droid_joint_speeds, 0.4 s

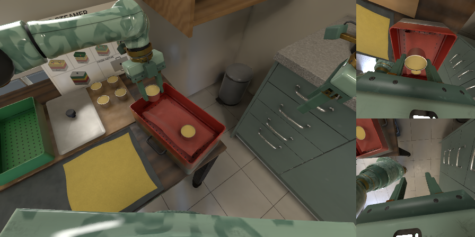R joints 81 75 -64 124 128 -111 40, 404 -316 1040, 11 13 -99, 70 -71 -1, 50. L joints 91 27 -90 84 131 -104 129, 496 98 956, -20 -15 -97, 65 -76 -1, 49. Torso joints 328. Base. Head 2 57. Camera 140 3 1351, 55 2 -84, 4 -100 0

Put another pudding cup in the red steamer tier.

[0.00, 0.00, 0.00, 0.00, 0.00, 0.00, 0.00, 0.55, -0.19, -0.19, -0.05, -0.07, -0.26, 0.20, -0.02, 0.62, 0.000, 0.000, 0.000, 0.000, 0.00, 0.00]
